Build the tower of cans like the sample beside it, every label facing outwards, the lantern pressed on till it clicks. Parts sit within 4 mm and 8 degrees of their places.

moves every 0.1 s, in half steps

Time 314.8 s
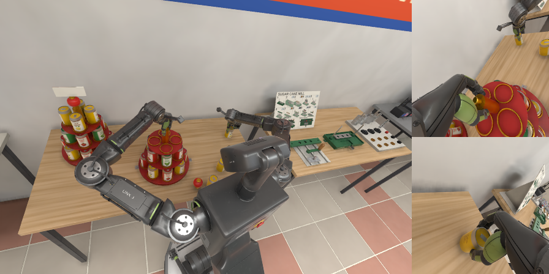C546 R581724492500600500564500577046t515515624i523576626m506576625r490540563l479539557e629655432 L480669418500600500482500402028t514477624i524435625m507434625r489457556l478458551e436638331

R501498498l501501498 Lt504471491m498515493
Rr500500497l500500498
Rr500501497l500500498
hold
hold
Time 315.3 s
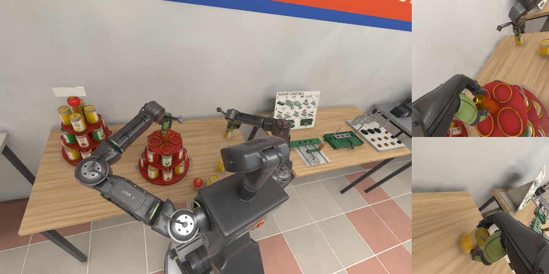C546 R582724492500600500564500577045t515515624i524575625m506575625r490541559l479540554e629655432 L480669418500600500482500402028t515477625i524435625m505434625r489457556l478458551e437638331

Rr500501499l500501498
R501498498
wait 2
L501502498t501485496i499506498m500508497
Lt499500500i500501500m500501500
Lt500502500i500498500m500498500
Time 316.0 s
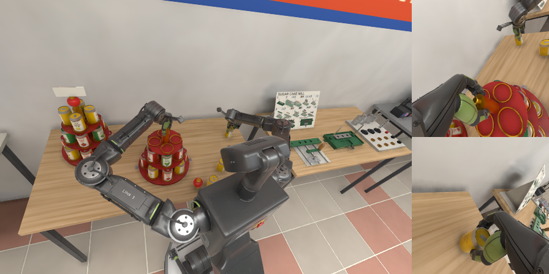C546 R582724492500600500564500577045t515515624i524575625m506575625r490542558l478541552e629655432 L480669418500600500482500402029t515478624i524435625m505434625r489457556l478458551e437638331

Lt500504500i500496500m500496500
Lt500508500i500488500m500489500r500501502l500501501
Lt500517499i500480500m500480500r500502506l501503503
Lt500512500i500484500m501484500l500501504
Lt500506500m501491500r501502504l501501503
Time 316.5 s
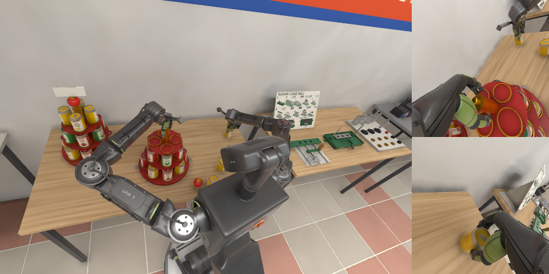C546 R582724492500600500564500577045t515515624i524575625m506575625r490542558l478541552e629655432 L480669418500600500482500402062t515493624i524416625m505416625r490459560l478460553e437638331

Lr500500505l501501505
Lt500498500
Ll500500504
Lr500500502l500500502
R498486496500496500500 L499490497
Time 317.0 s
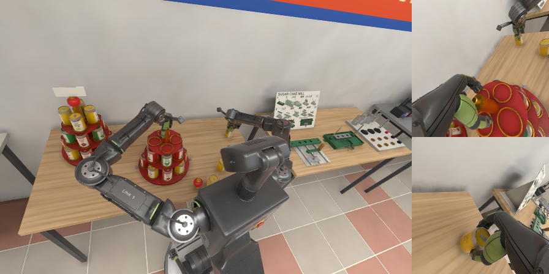C546 R582724492500600500564500577045t515515624i524575625m506575625r490542558l478541552e629655432 L480669418500600500482500402063t515492624i524414625m506414625r490460565l478461559e437638331

R494466494500492500500 L499478497
R482450487502484501500 L503460495502502501500
R466446478502472501500 L506444490500506500500
R454448471500466500500 L512442479500512500500
R446454469500462500500 L520456470500516500500
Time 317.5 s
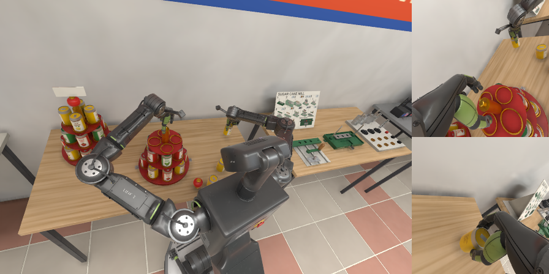C546 R576713488500600500548500588045t515515624i524575625m506575625r490542558l478541552e632651431 L481659417500600500478500402063t515492624i524414625m506414625r490460566l479461559e438634331

R445458468500462500500e497480501 L528478461500518500500e498490487
R445458468500462500500e496478500 L532502456500518500500e492500482
R446458466500462500500e496482500 L533526455500520500500e488514481
R446460466500462500500e496484500 L533546455499522497500
R445460468502462501500 L532558456499522497500
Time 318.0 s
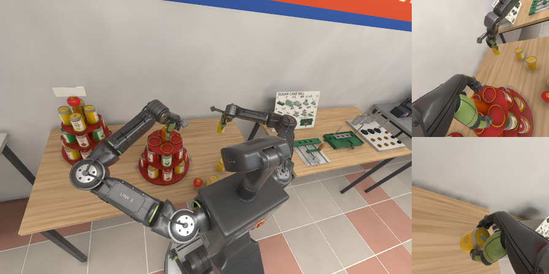C546 R561703480500600500514500599045t515515624i524575625m506575625r490542558l478541552e631647430 L490662406500600500461500408063t515492624i524414625m506414625r490460566l479461559e435636326

R446460466500462500500 L531562458500522500500
R446458466499462502500 L531560458500522500500
R446458466499462502500t502508499r500501499 L532560456500522500500
R446458466502462501500 L530558460500522500500
R447458467502462501500 L524552467500520500500e493522489
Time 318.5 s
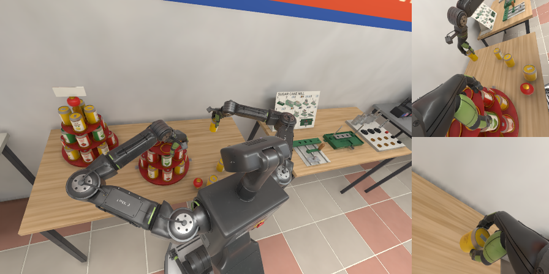C546 R546693471500600500479500598045t516515624i524576625m506575625r490542557l478541552e628643431 L498678395499600500443500418063t515492624i524414625m506414625r490460566l479461559e432645323

R446458469500462500500 L517544475499514497500
R445458468499462502500 L509532484499508497500
R446460466499462502500e477482503 L505520491500504500500
R447460467500462500500e476480502 L503512495
R447458467500462500500t499508499e473482503 L502506497
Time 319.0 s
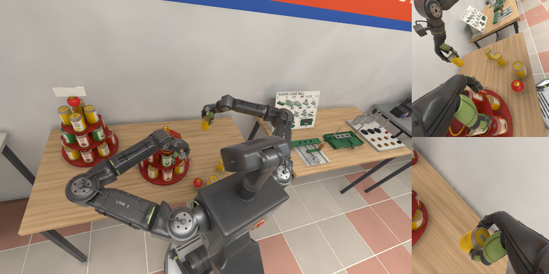C546 R532683463500600500446500584045t516515624i524576625m506575625r490543557l478541552e622639432 L500687392500600500436500423063t515492624i524414625m506414625r490460566l479461559e431649321

R447458467499462502500
R447458467501462503500 L501498498
R447460467502462501500
R446460466500462500500
R447458467500462500500
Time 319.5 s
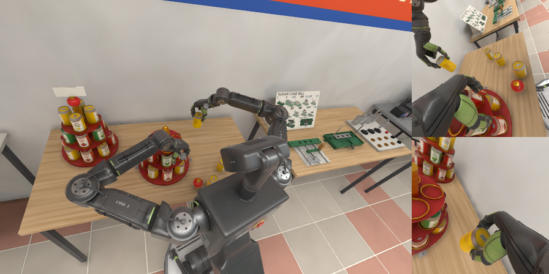C546 R517673454500600500420500559045t515515624i524575625m506575625r490543557l478541552e613636433 L501687392500600500437500423063t515492624i524414625m506414625r490460566l479461559e431649321

R447458467499462502500
R447460467501462503500e453488501
R447460467502462501500
R448458465500462500500
R448460465500462500500
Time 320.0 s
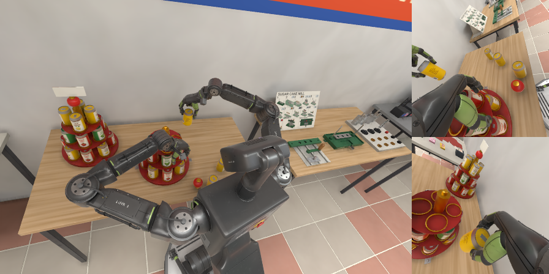C546 R503663446501600500404501527045t515515624i524575625m506575625r490543557l478541552e600633433 L501687392500600500437500423063t515492624i524414625m506414625r490460566l479461559e431649321

R447460467501462503500
R449460468501462503500
R449460468500462500500
R450460466500464500500
R448460465500464500500
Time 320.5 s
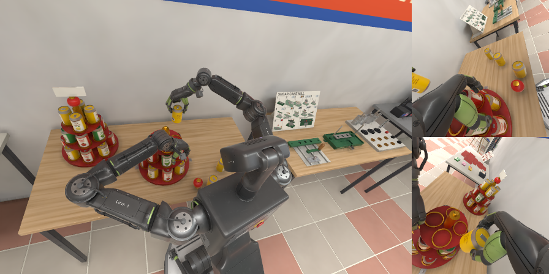C546 R488653437500600500400500492045t515515624i524576625m506575625r490543557l478541552e582631430 L500687392500600500437500423063t515492624i524414625m506414625r490460566l479461559e431649321

R449462468502462501500
R449464468502462501500
R457480470499462502500
R467504476499462502500e432496458
R482538487502468501500e461512480
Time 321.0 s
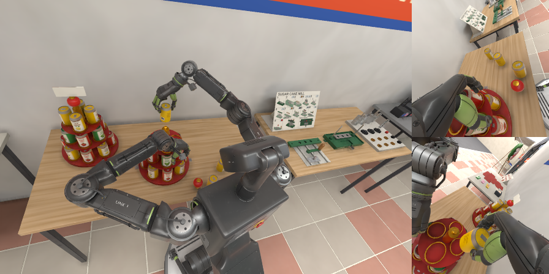C546 R475648429500600499409500458045t515515624i524576625m506575625r490543557l478541552e561629419 L500687392500600500437500423063t515492624i524414625m506414625r490460566l479461559e431649321

R493570496502478501500e492536507
R503584499500488500500e509548524
R504572500
R503548499
R502528497t501507500
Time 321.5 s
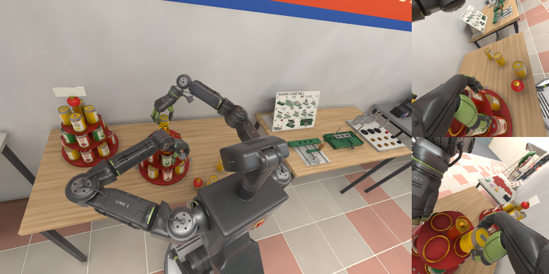C546 R474666429500600500415500448045t515515624i524575625m506575625r490543557l478541552e562638423 L500687392500600500437500423063t515492624i524414625m506414625r490460566l479461559e431649321

R504512498
hold
hold
hold
hold
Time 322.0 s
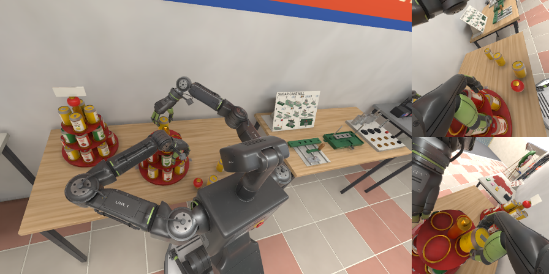C546 R474668429500600500414500448045t515515625i524575625m506575625r490543557l478541552e562640424 L500687392500600500437500423063t515492624i524414625m506414625r490460566l479461559e431649321

hold
R505496499 L504498500
L506498501
hold
hold
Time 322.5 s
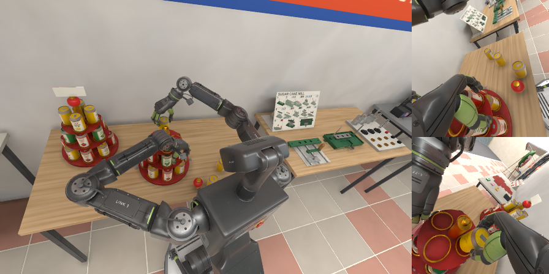C546 R474668429500600500414500448045t515515625i524575625m506575625r490543557l478541552e563640424 L501687392500600500437500423063t515492624i524414625m506414625r490460566l479461559e431649322

hold
R504502500
R503506502501502498500
R502510504
R503510502
R504510500
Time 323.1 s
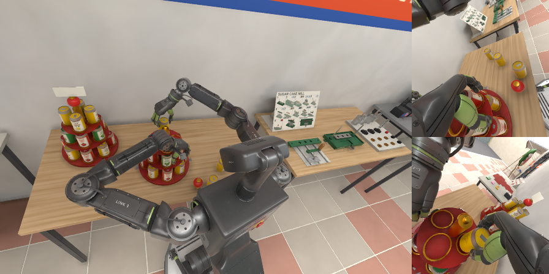C546 R474670430501600500414501449045t515515625i524575625m506575625r490543557l478541552e563641424 L501687392500600500437500423063t515492624i524414625m506414625r490460566l479461559e431649322

R503506499
R503504499
R504502498
hold
hold
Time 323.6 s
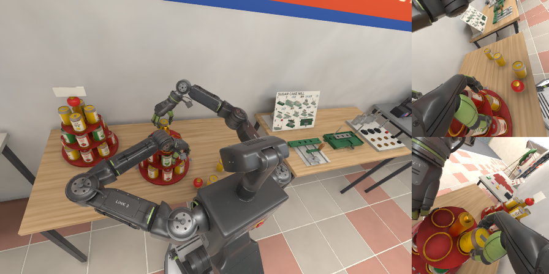C546 R474672430501600500414501449045t515515625i524575625m506575625r490543557l478541552e563642425 L501687392500600500437500423063t515492624i524414625m506414625r490460566l479461559e431649322

hold
R504498500t500504500i499498500m500498500 L518502506500502500500
Rt501500500i500499500m500499500 L535508511500504500500
Rt500498500i500502500m500502500 L557516522500508500500
R503492499t500496500i500504500m500504500 L572520528500510500500
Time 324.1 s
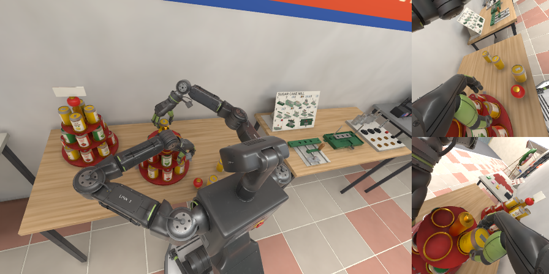C546 R474672430501600500414501449049t516513625i524577625m506576626r490543557l478541552e563642425 L509690395500600500433500425063t515492624i524414625m506414625r490460566l479461559e434649328

R504474498t500492500i500510500m500512500r500500502l500500502 L580522533500512500500
R505454499m500510500r500498503 L581522531502512501500e542504580
R513440501500498500500t500497500r500497504l501498505 L581522531502512501500e545500575
R527440502500494500500m500501500r500499503l500499503 L581522531502512501500
R556460512500490500500r500500502l500500503e536482514 L581524531500512500500
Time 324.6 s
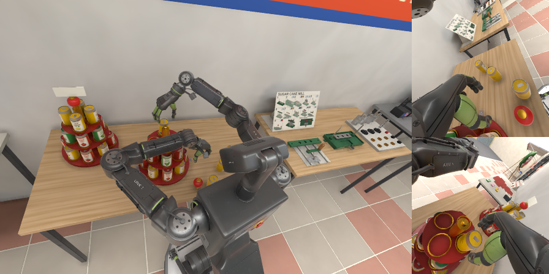C546 R477661430501600500415501447064t515507625i524586625m506586626r490540561l479539556e562637423 L528696403500600500426499433063t515492624i524414625m506414625r490460566l479461559e445650349

R582482522502488501500r500500502l500500503 L581522531501512498500
R592508526499486502500r500500502l501500502 L582524534501512498500
R588528523497486501500r500500502 L582524534502514501500
R577550519500488500500t500500499r500500502l501500501 L580522530502512501500
R567572516500486500500r500500502e566546527 L576522528501512498500
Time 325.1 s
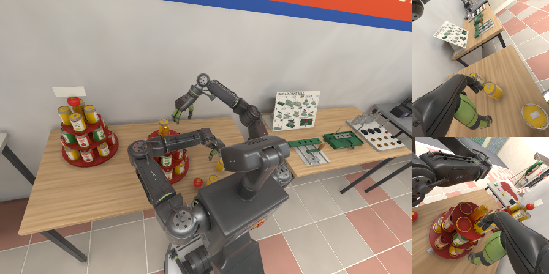C546 R500667437500600501423500437063t515508625i524586625m506586626r490540564l479540559e582642433 L552703413500600499418499443063t515492624i524414625m506414625r490460566l479461559e462655366

R561584515500486500500r500500502 L572522528501512498500
R559584514500486500500 L563524523501510498500
R559584514500486500500 L545524514502508501500
R559584514500486500500 L525520508
R556582514501488498500e545542503 L510514503501502498500
